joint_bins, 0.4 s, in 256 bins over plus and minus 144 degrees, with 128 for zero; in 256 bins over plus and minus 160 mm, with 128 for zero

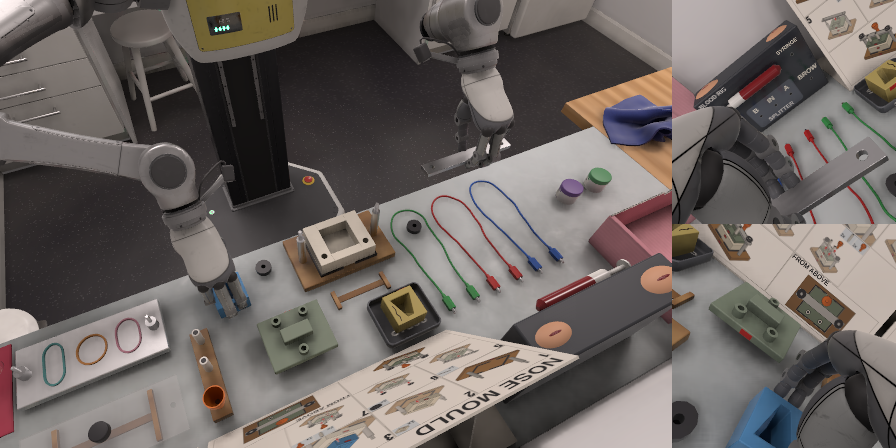R joints 71 68 -95 126 31 -60 93, 606 -217 42, 0 0 -100, 100 5 0, 56, tips 13 14 134, 26 87 135, 7 86 136, -11 43 72. L joints 79 81 -86 134 49 -64 85, 590 263 159, 0 0 -100, -100 0 0, 19, tips 16 -32 133, 26 -67 135, 7 -67 135, -11 -47 60. Torso joints 677. Base. Camera 1002 -201 716, -53 26 -81, 42 91 1

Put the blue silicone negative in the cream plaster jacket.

128 128 128 128 128 128 128 90 128 139 127 127 123 127 128 123 126 128 128 126 128 128 128 128 128 128 128 11 128 128 128 128 128 128 128 128 128 128 128 128 128 128 128 128
